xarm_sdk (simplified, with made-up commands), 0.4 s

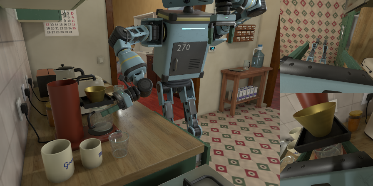R 472 -655 927, 7 -95 -32, -100 -8 1, 89. L 430 -46 1178, 0 0 -100, 0 -100 0, 110. Camera 1194 -714 1215, -91 29 -30, 31 95 -3
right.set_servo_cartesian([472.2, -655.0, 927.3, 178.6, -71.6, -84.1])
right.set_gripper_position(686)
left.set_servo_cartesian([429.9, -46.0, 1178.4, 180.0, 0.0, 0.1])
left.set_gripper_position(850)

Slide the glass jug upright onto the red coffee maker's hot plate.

right.set_servo_cartesian([473.5, -658.8, 919.6, 179.0, -71.7, -84.3])
right.set_gripper_position(585)
left.set_servo_cartesian([429.7, -45.7, 1178.3, 180.0, 0.0, 0.1])
